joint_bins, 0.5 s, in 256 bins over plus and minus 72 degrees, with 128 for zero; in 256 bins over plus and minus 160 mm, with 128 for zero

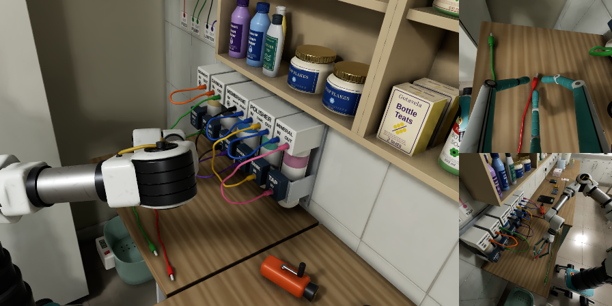R joints 115 42 -122 114 -85 28 -78, 514 40 44, 26 58 -78, 84 -52 -11, 30, tips 0 -21 200, 19 11 199, -18 11 200. Torso joints 293. Base. Camera 126 -899 780, 51 67 -54, 82 -57 8

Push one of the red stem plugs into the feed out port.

123 122 126 124 117 124 139 36 128 131 128 126 126 128 131 127 127 128 128 128 128
